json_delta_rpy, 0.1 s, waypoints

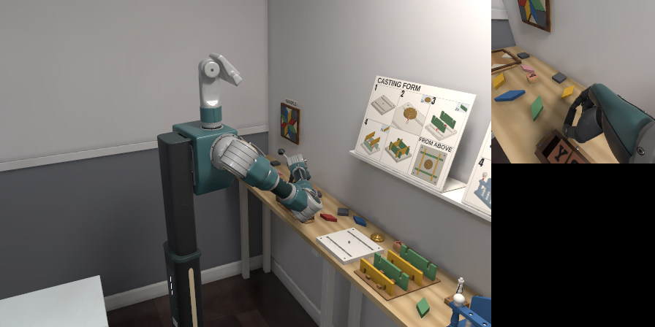R 581 190 87, -4 47 -88, 98 19 5, 22, tips 15 20 124, 15 70 125, 6 44 63, -10 41 56, -21 41 52. Base. Camera -573 -1225 882, 49 79 -36, 84 -54 -2

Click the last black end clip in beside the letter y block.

{"arm": {"position": {"x": -51.3, "y": 12.9, "z": -5.3}, "rotation": {"roll": 1.1, "pitch": -3.8, "yaw": -13.9}, "grip": 0.07, "thumb": {"thumb_x": 0.9, "thumb_y": 11.8, "thumb_z": -2.0}, "index": {"index_x": 1.5, "index_y": -11.1, "index_z": -2.3}, "middle": {"middle_x": 0.0, "middle_y": 0.0, "middle_z": 0.4}, "ring": {"ring_x": -0.5, "ring_y": 1.1, "ring_z": -0.7}, "little": {"little_x": 0.0, "little_y": 0.9, "little_z": -1.0}}, "base": {"forward": 0.0, "left": 0.1, "turn_left": 0.0}}
